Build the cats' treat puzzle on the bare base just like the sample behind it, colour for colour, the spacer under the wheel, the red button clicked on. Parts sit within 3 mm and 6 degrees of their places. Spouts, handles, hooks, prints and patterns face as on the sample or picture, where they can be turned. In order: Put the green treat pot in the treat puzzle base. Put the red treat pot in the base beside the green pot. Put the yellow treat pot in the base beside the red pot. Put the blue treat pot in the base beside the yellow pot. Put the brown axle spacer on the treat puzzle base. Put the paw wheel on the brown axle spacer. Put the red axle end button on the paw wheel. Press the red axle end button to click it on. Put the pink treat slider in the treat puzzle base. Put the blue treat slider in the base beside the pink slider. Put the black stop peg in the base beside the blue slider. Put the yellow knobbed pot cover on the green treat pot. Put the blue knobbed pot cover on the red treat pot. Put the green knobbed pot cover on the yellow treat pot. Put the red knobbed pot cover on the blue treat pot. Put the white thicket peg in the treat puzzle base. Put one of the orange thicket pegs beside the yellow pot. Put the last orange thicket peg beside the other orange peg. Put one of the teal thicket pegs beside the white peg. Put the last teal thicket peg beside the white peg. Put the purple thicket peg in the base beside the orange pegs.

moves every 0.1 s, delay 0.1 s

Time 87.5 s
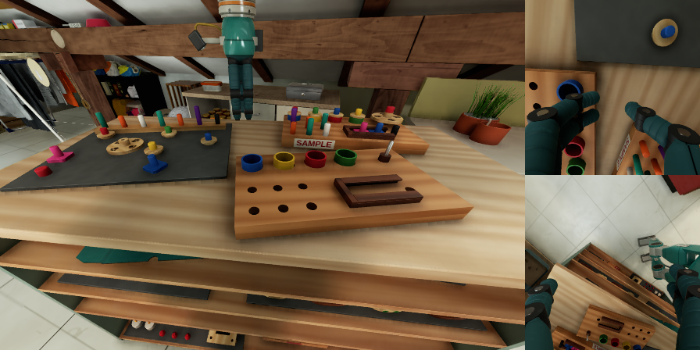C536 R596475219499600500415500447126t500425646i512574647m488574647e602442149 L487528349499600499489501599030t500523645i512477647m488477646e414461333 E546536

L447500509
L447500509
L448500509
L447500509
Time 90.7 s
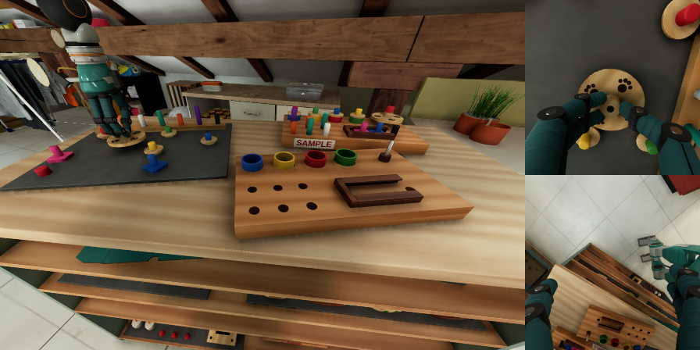C536 R596475219500600500415500447126t500425646i512574647m488574647e602442149 L414542362500600500489500599013t500515645i512486647m488484646e392432311 E546536

L549486492500494500500
L551492492499493500500
L552495491499493500500
L552496491500494500500
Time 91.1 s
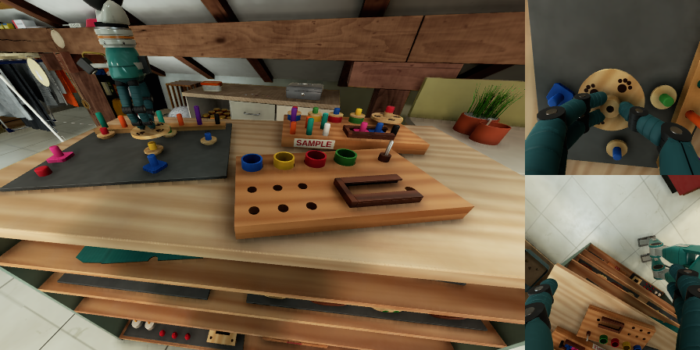C536 R596475219500600500415500447126t500425646i512574647m488574647e602442149 L436537358500600499479501598013t500515645i512486647m488484646e394435314 E546536

L552496491500494499500
L552496491500494499500
L552496491500494500500
L551496492500494500500
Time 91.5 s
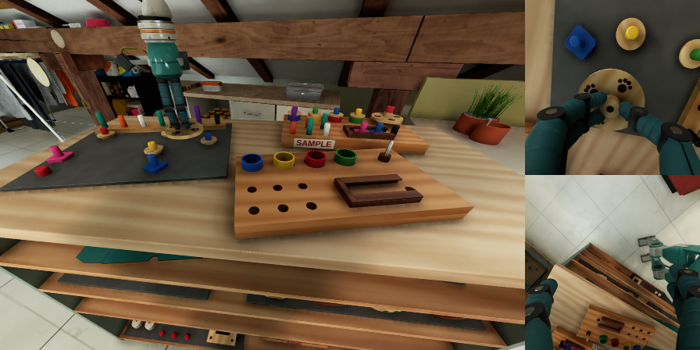C536 R596475219500600500415500447126t500425646i512574647m488574647e602442149 L459535354500600499471501596013t500515645i512486647m488484646e398446322 E546536

L551496492500495499500e523527523
Re499498499 L552496491500495499500
L552496491500495500500
L552495492500494500500
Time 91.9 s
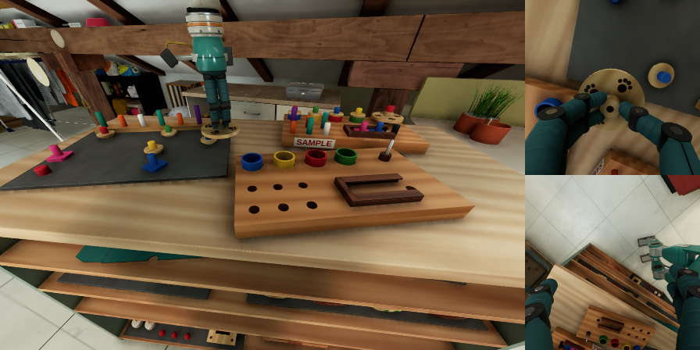C536 R596474219500600501415500447126t500425646i512574647m488574647e602441149 L481533350500600499463501593013t500515645i512486647m488484646e410458331 E546536

L551498491500494500500
L551496492500495500500
L552495491500495500500
L552496491500494499500
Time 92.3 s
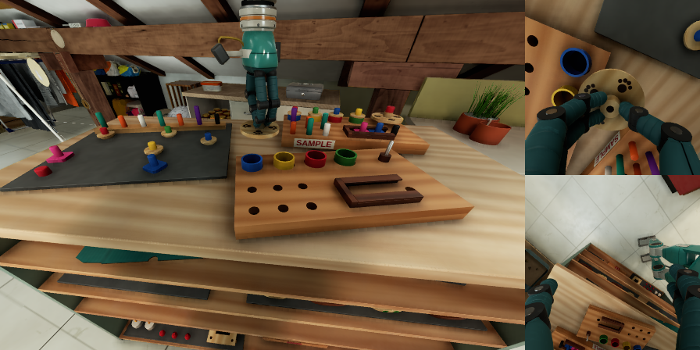C536 R596475219500600500415500447126t500425646i512574647m488574647e602441149 L504532346499600499456501590013t500515645i512486647m488484646e429468338 E546536

L552496492500494499500
L551496491500495500500
L551496491500495500500
L552495491500495500500
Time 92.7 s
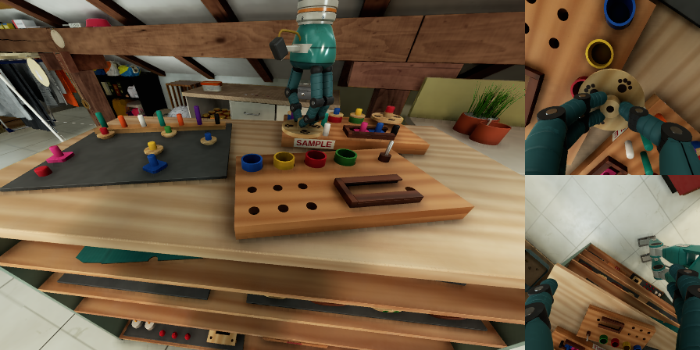C536 R596475219500600500415500447126t500425646i512574647m488574647e602441149 L527530342499600498449501586013t500515645i512486647m488484646e451473339 E546536

L553495492501495500500
L552496492501495499500
L550496492500494499500
L544497493500494499500m500508497
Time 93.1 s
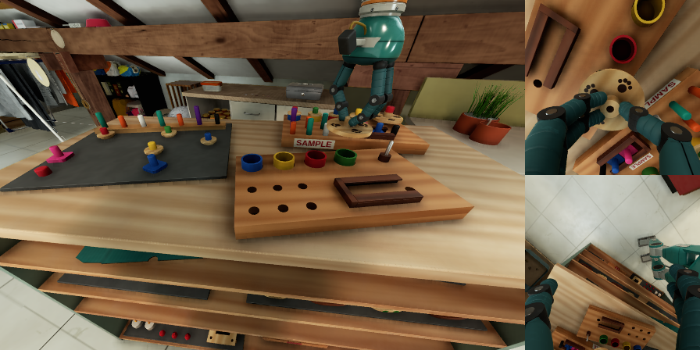C536 R596475219500600500415500447126t500425646i512574647m488574647e602441149 L549528338499600498442501581013t500515645i512486647m488484646e474474334 E546536

L537499494500494500500t500488496i500511497m500509497
L530502495
L525505496t500490496i500509497m500508497
L517509497t500492497i500508497m500506498
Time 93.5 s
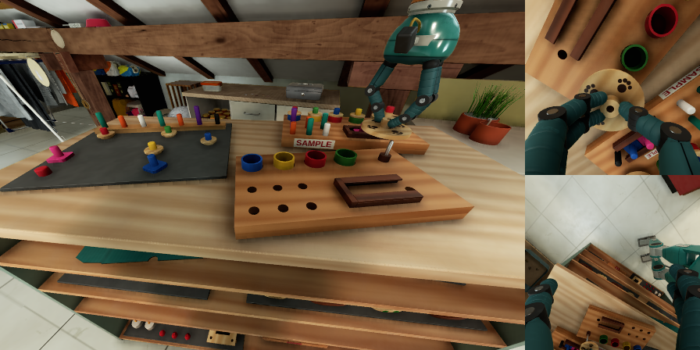C536 R596475219500600500415500447126t500425646i512574647m488574647e602441149 L563529336499600498437501578013t500515645i512486647m488485646e489473327 E546536

L511511498
L505508500
hold
hold
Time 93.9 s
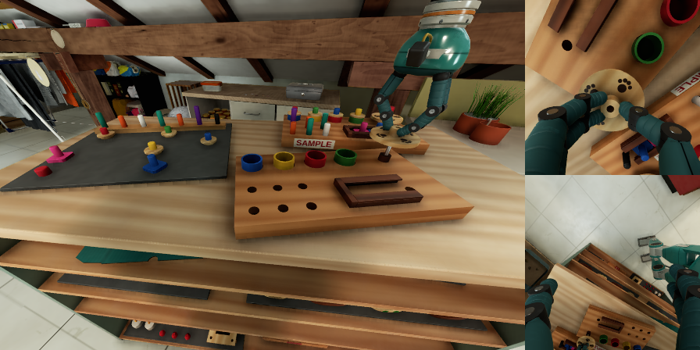C536 R596475219500600500415500447126t500425646i512574647m488574647e602441149 L566532335499600498438501578013t500515645i512486647m488484646e492474325 E546536

hold
L500501499499501500500
L501503499498502501500
L501505499
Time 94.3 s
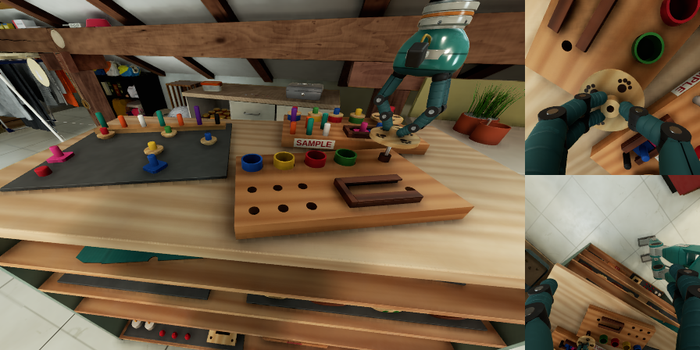C536 R596475219500600500415500447126t500425646i512574647m488574647e602441149 L566532335499600497439502579013t500515645i512486647m488484646e493474324 E546536

L500505500499501501500
L499508500
L500510500
L500513501
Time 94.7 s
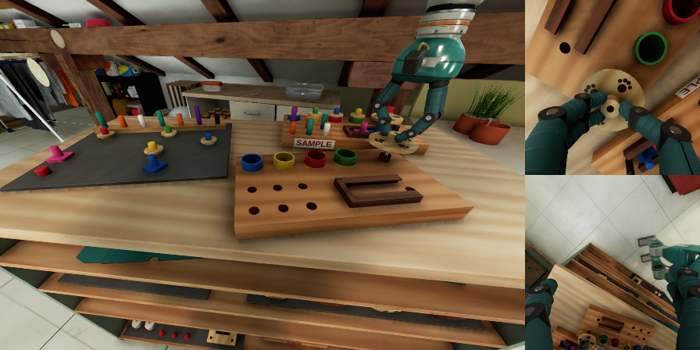C536 R596475219500600500415500447126t500425646i512574647m488574647e602441149 L566536335498600496439502580013t500515645i512486647m488484646e493476323 E546536

L500515501
L500514500
L500509500
L500504500
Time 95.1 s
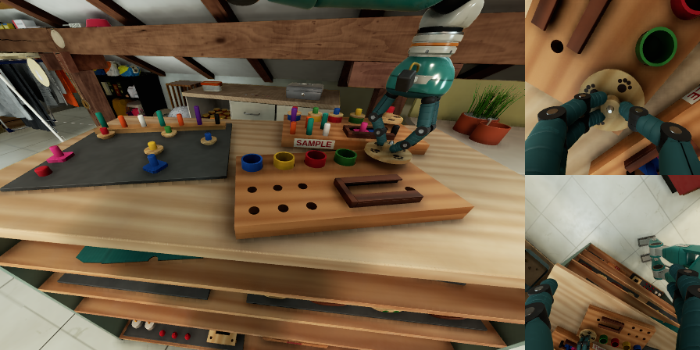C536 R596475219500600500415500447126t500425646i512574647m488574647e602441149 L566541335498600496439502579014t500515645i512486647m488484646e494479323 E546536

hold
Lt500490496i500509496m500507497
Lt500489496i500510496m500508497
Lt500491497i500508497m500506498
Lt500497499i500503500m500502500
Lt500501500i500499500m500499500
Lt500502500i500498500m500498500
Lt500503500i500497500m500496500
Lt500504500i500496500m500495500
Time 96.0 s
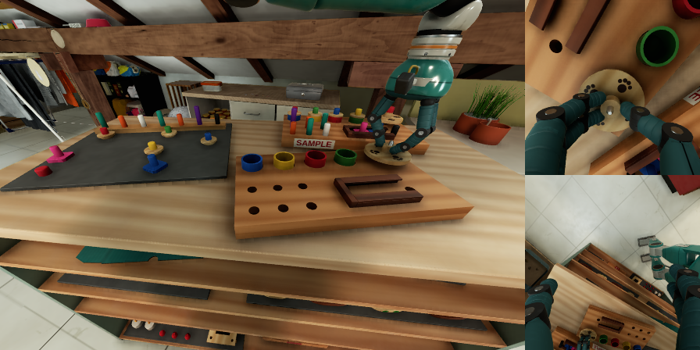C536 R596475219499600500415500447126t500425646i512574647m488574647e602441149 L566541335498600496439502579018t500518645i512484647m488483646e494479323 E546536

Lt500506500i500491500m500492501
Li500493500m500496501
Li500496500
hold
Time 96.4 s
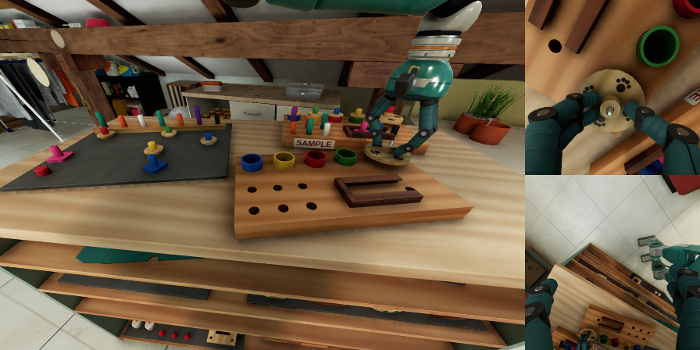C536 R596475219500600500415500447126t500425646i512574647m488574647e602441149 L566541335498600496439502579030t500523645i512476647m488477647e493479323 E546536

L500498500
L500491500
L497483500i500501500
L481479500
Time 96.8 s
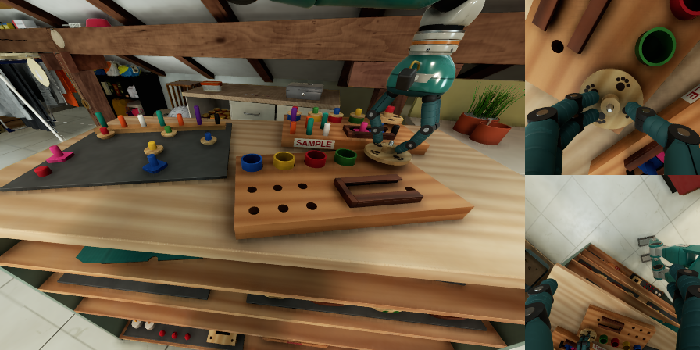C536 R596475219500600500415500447126t500425646i512574647m488574647e602441149 L566538335498600496439502580030t500524645i512477647m488477647e493477324 E546536

L463479499t500499500i500502500m500502500
L450486499500503500500
L445494499500507500500m500501500
L443499498499507500500
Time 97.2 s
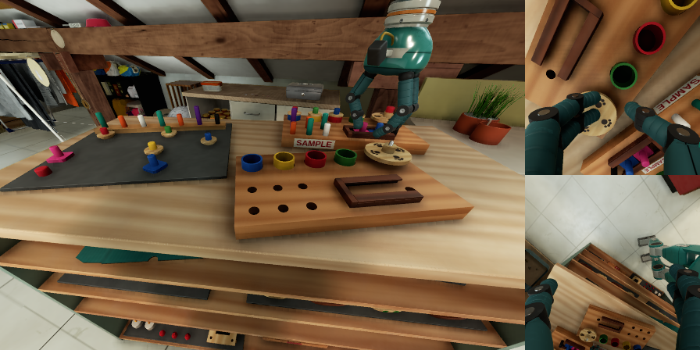C536 R596475219499600500415500447126t500425646i512574647m488574647e602441149 L546531335498600497443501582028t500523645i512478647m488478647e472476335 E546536

L444500498499506500500
L444501498500505501500
L444501498500505501500
L444500498499505500500
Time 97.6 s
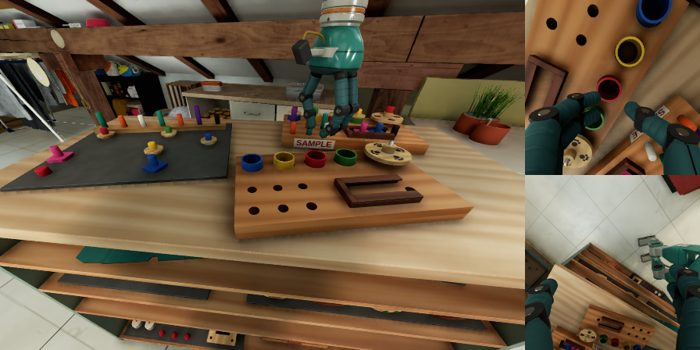C536 R596475219499600500415500447126t500425646i512574647m488574647e602441149 L522531334498600498450501587027t500523645i512478647m488478647e447474339 E546536

L444500498499505500500
L444500499500504501500e446480494
L444500499500505501500
L445500498500505500500
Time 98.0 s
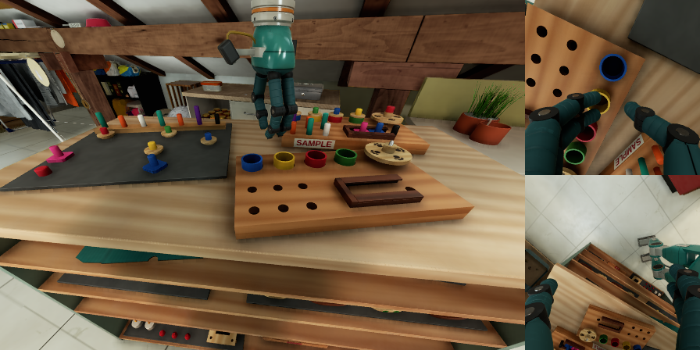C536 R596475219499600500415500447126t500425646i512574647m488574647e602441149 L497531334499600498457501590027t500523645i512478647m488478647e423466337 E546536

L445500498499505500500
L445500498499505500500
L445500498500505500500
L444500499500505501500
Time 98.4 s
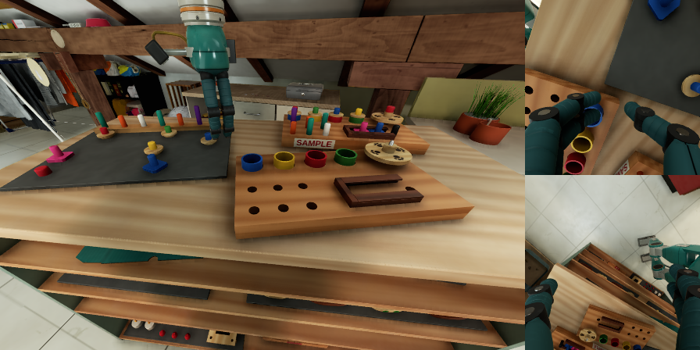C536 R596475219499600500415500447126t500425646i512574647m488574647e602441149 L473531333500600498463502593027t500523645i512478647m488478647e402450326 E546536

L445500499500504501500
L445500498500504500500
L445499498500505500500
L445499499500505500500e490463463
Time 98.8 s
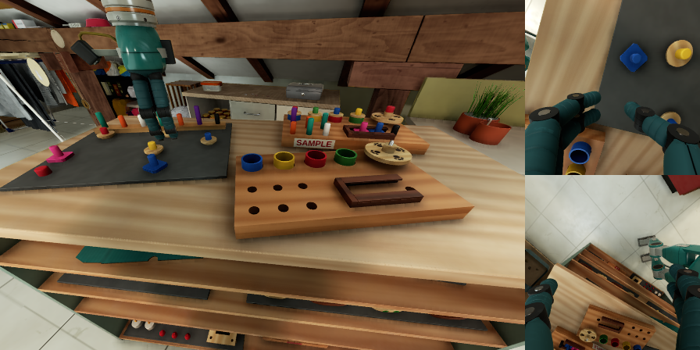C536 R596475219499600500415500447126t500425646i512574647m488574647e602441149 L449531333499600499470501595027t500523645i512478647m488478647e393429309 E546536

L445500499500505500500
L445500499500505500500
L444500499500505500500
L445500500500505500500
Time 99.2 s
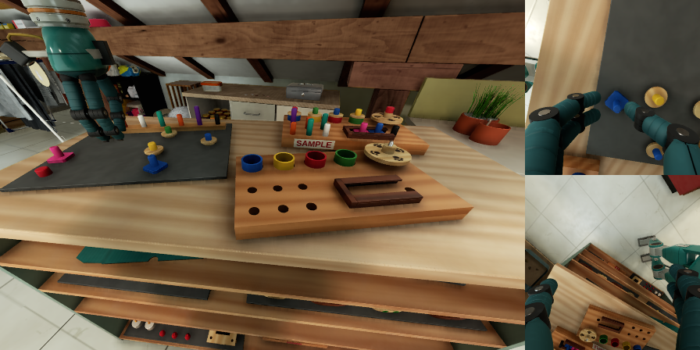C536 R596475219499600500415500447126t500425646i512574647m488574647e602441149 L424532333500600499477501597027t500523645i512478647m488478647e391418295 E546536

L445502500500507500500
L447504499500508500500
L449506499500508500500e489504485
L453510499500506500500
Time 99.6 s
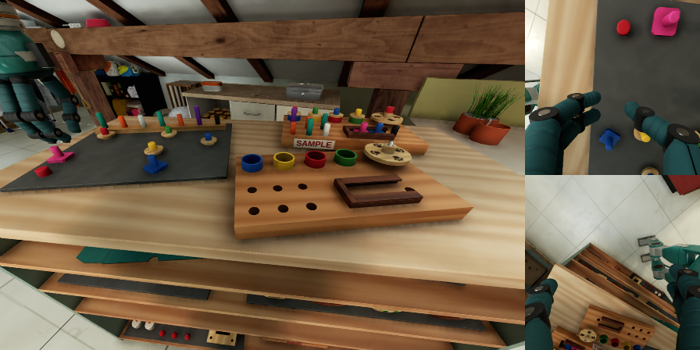C536 R596475219499600500415500447126t500425646i512574647m488574647e602441149 L401533332501600499487501599027t500523645i512478647m488478647e387416287 E546536

L456513499
L461519500
L467525500
L479525500
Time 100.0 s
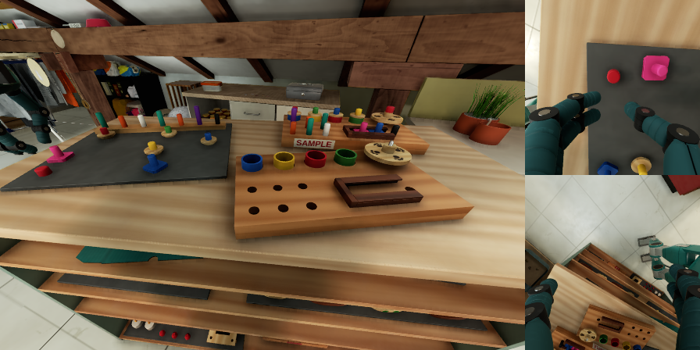C536 R596475219499600500415500447126t500425646i512574647m488574647e602441149 L383542332501600499490501599027t500523645i512478647m488478647e383422288 E546536

L490520500
L497511500
hold
hold
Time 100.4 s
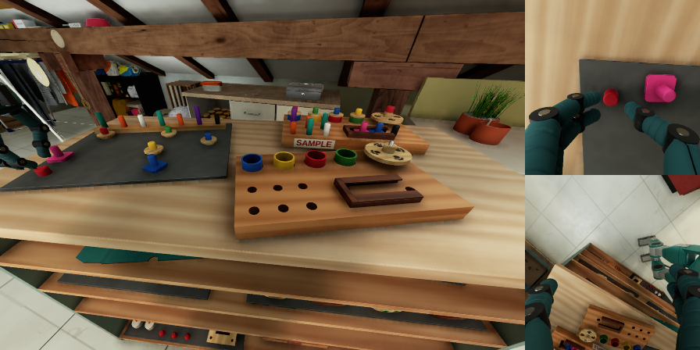C536 R596475219500600500415500447126t500425646i512574647m488574647e602441149 L381547332500600499490501599027t500523645i512478647m488478647e383425292 E546536

L500507500
L499513500t500496500i500505500m500505500
L499514500t500495500i500506500m500506500
L500512500t500495500i500506500
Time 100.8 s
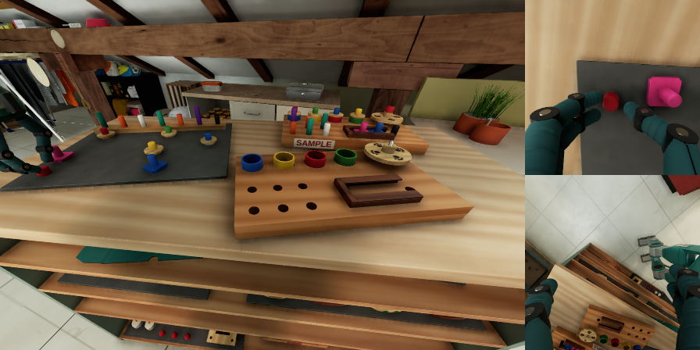C536 R596475219500600500415500447126t500425646i512574647m488574647e602441149 L380551332500600499490501599022t500520645i512482647m488481647e383427295 E546536

L500507500t500495500i500506500m500506500
Lt500495500i500506500m500506500
Lt500501500i500506500m500501500
L501499500t500495498i500505498m500505498
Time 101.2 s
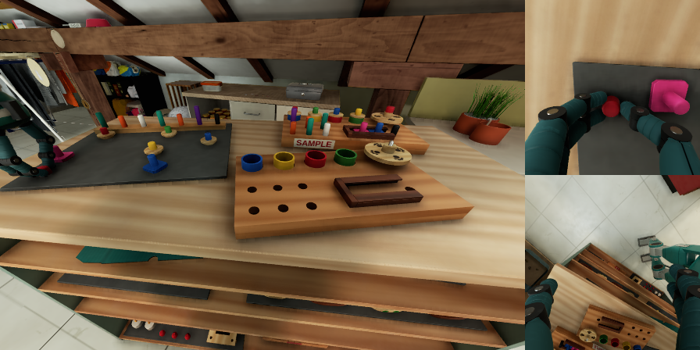C536 R596475219500600500415500447126t500425646i512574647m488574647e602441149 L380553332500600499490501599015t500517646i512486648m488485648e383428296 E546536

L502492500t500484493i500512495m500512495
L507485500t500476488i500516491m500517492e498491488
L524482500t500481491i500513494m500513494
L541482501t500481492i500514494m500514494
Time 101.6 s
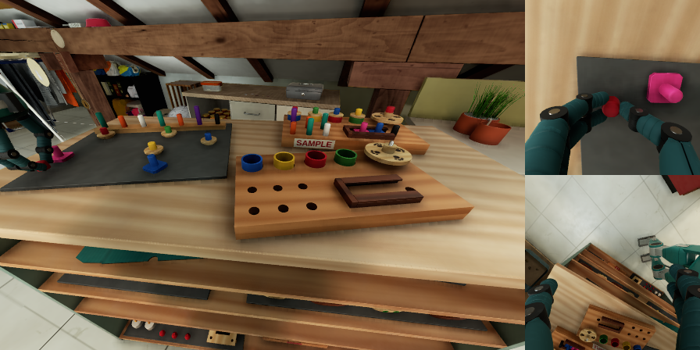C536 R596475219500600500415500447126t500425646i512574647m488574647e602441149 L385548332500600499490501599011t500515645i512488646m488487646e384425293 E546536

L551487501t500481492m500515494
L554492501i500515494
L555495501t500480491e507501511
L555496501i500516493m500516493e504506512
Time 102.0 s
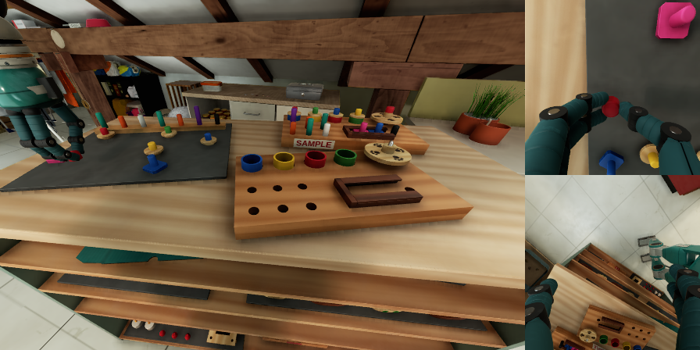C536 R596475219500600500415500447126t500425646i512574647m488574647e602441149 L408543333500600499490501599011t500515645i512488647m488487646e388422297 E546536

L555496501t500480490m500517493
L555495501t500479490i500517493
L555495501500500500500i500517492
L555495501t500478489m500518492
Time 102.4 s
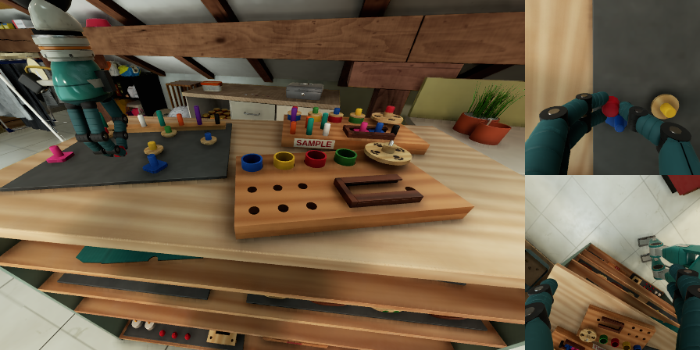C536 R596475219500600500415500447126t500425646i512574647m488574647e602441149 L433541333500600499490501599011t500515645i512488647m488487646e390427305 E546536

L555495501i500518492
L554496502t500477489
L554496502
L555495502t500476488i500519492m500519492
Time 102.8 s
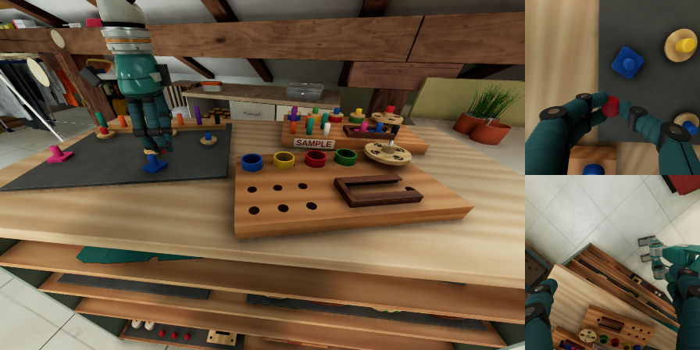C536 R596475219500600500415500447126t500425646i512574647m488574647e602441149 L457539333500600499490501599011t500514645i512488646m488487646e395440318 E546536

L555495501i500519491m500520491
Re500500500 L555495501t500476487i500520491e533535530
L555495502e540531528
L555495502
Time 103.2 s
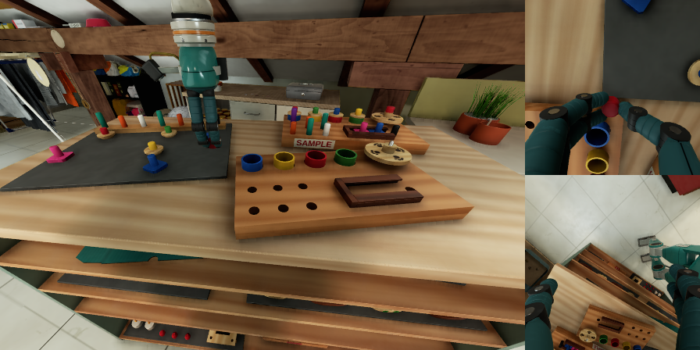C536 R596475219500600500415500447126t500425646i512574647m488574647e602441149 L482536334499600499490501599010t500514645i512488647m488486646e409456331 E546536

L555496501
L556495502
L555496501
L555495501
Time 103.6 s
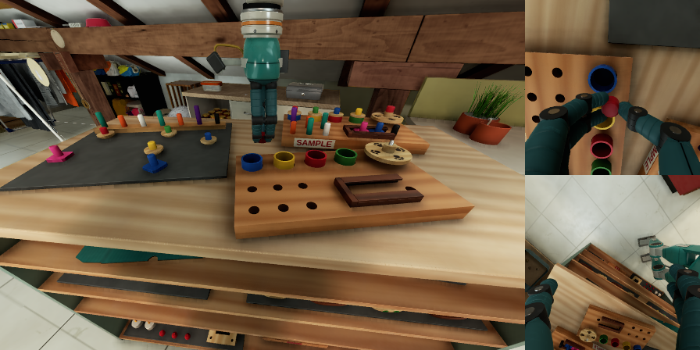C536 R596475219500600500415500447126t500425646i512574647m488574647e602441149 L506534334499600498490502599010t500514645i512488647m488486646e431467339 E546536

L555495502
L555495502501500499500
L555495501
L556495501
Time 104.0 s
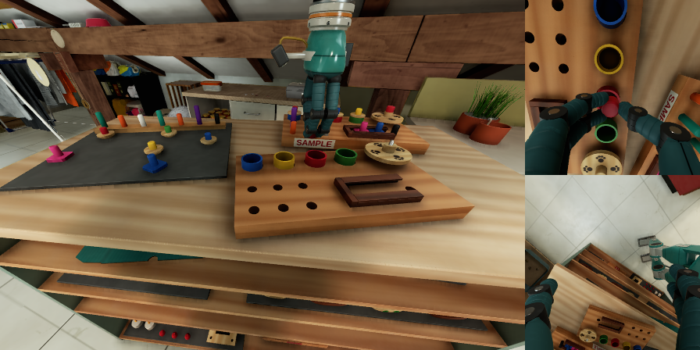C536 R596475219500600500415500447126t500425646i512574647m488574647e602441149 L530532334499600499490501599010t500514645i512488647m488486646e455471339 E546536

L556495502
L554495502
L547496502
L540498501
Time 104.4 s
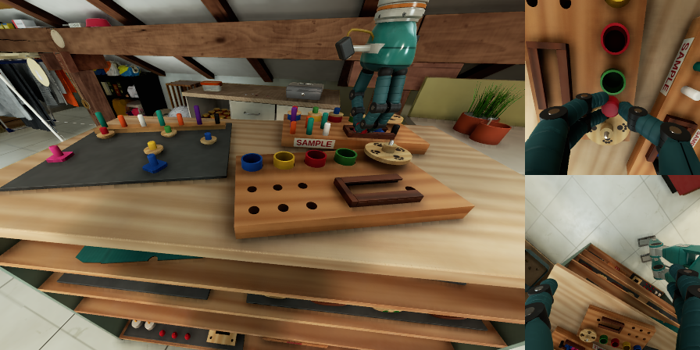C536 R596475219500600500415500447126t500425646i512574647m488574647e602441149 L553530335499600498490501600010t500514645i512488647m488486646e478472333 E546536

L533502501
L527505501
L519509501
L512511501
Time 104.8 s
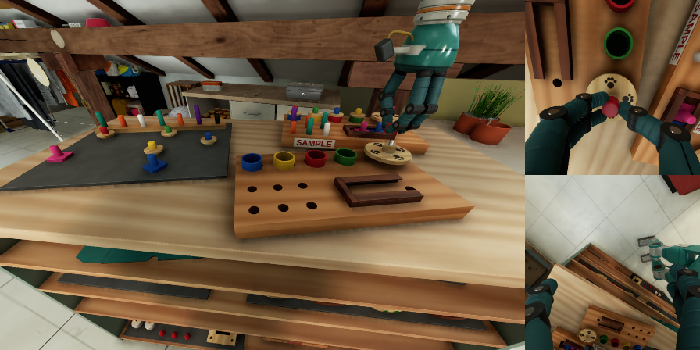C536 R596475219500600500415500447126t500425646i512574647m488574647e602441149 L565532335499600499490501600010t500514645i512488647m488486646e490472326 E546536

L505508501
hold
hold
hold
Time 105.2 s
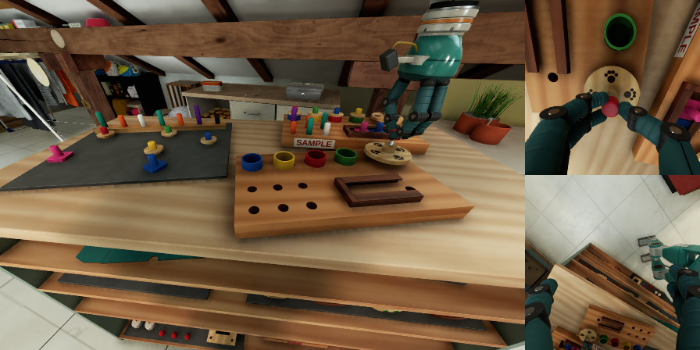C536 R596475219500600500415500447126t500425646i512574647m488574647e602441149 L566534335500600499490501600010t500514645i512488647m488486646e492473325 E546536

L500503500
L500505500
L500506500
L500505501
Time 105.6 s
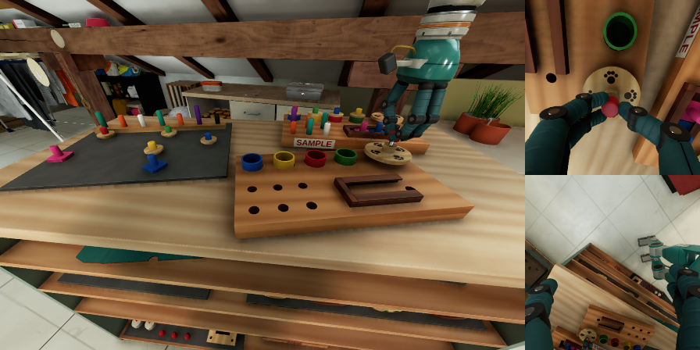C536 R596475219500600500415500447126t500425646i512574647m488574647e602441149 L566535335500600499490501600010t500514645i512488647m488486646e492474325 E546536

L499505500
L499505500
hold
hold
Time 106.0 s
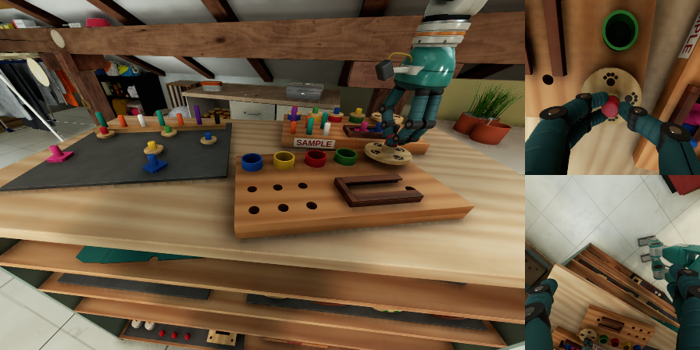C536 R596475219500600500415500447126t500425646i512574647m488574647e602441149 L566537335500600499490501600010t500514645i512488647m488486646e492475325 E546536

hold
Lt500482491i500516493m500516493
Lt500494498i500505498m500506498
Lt500501500i500499500m500499500
Lt500502500i500498500m500498500
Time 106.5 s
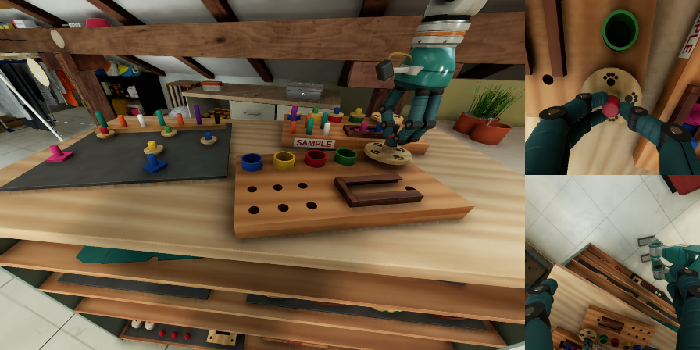C536 R596475219500600500415500447126t500425646i512574647m488574647e602441149 L566537335500600499490501600014t500516645i512486647m488485647e492475325 E546536

Lt500503500i500497500m500497500
Lt500503500i500496500m500496500
Lt500503500i500496500m500496500
Lt500501500
Lm500498500
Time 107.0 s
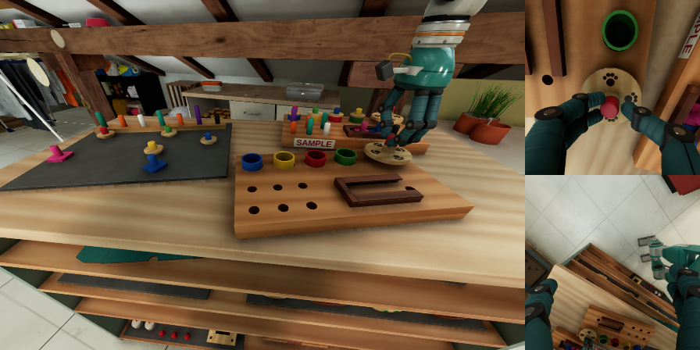C536 R596475219499600500415500447126t500425646i512574647m488574647e602441149 L566537335500600499490501600021t500519645i512482647m488481647e492475325 E546536

L501500500i500498500
L501499500t500501500
L500495500
L500491500i500501500
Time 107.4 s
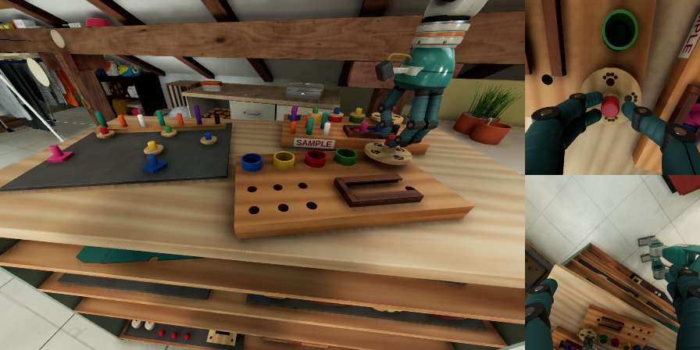C536 R596475219500600500415500447126t500425646i512574647m488574647e602441149 L566537335500600499490501600023t500520645i512480647m488480647e492474325 E546536

L500490498t500496499i500504499m500504499
L500491497t500498500i500502500m500503500
L500495498t500494498i500505498m500505498
L500498499t500501501i500501500m500499500
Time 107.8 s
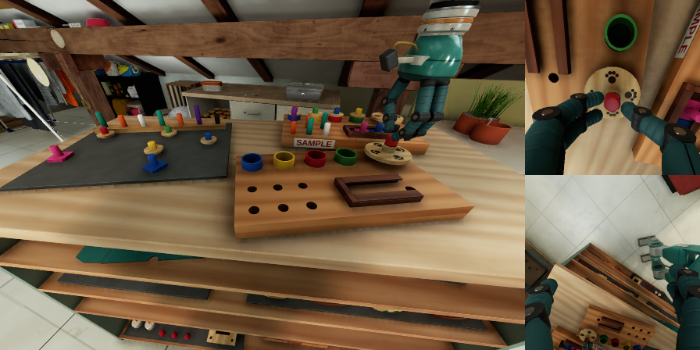C536 R596475219500600500415500447126t500425646i512574647m488574647e602441149 L566533334500600499490501600019t500518645i512483646m488482646e492473325 E546536

Li500499500m500500501
Lt500499501i500502501m500502501
Lt500496501i500504501
Lt500495500m500505500
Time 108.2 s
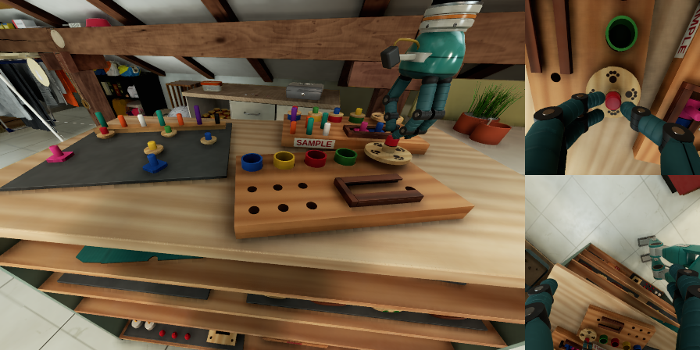C536 R596475219500600500415500447126t500425646i512574647m488574647e602441149 L566533334500600499490501600015t500516645i512485647m488484647e491473325 E546536

Lt500495500i500505500m500505500
Lt500494500i500506500m500505500
Lt500495500i500506500m500505500
Lt500495500i500506500m500505500
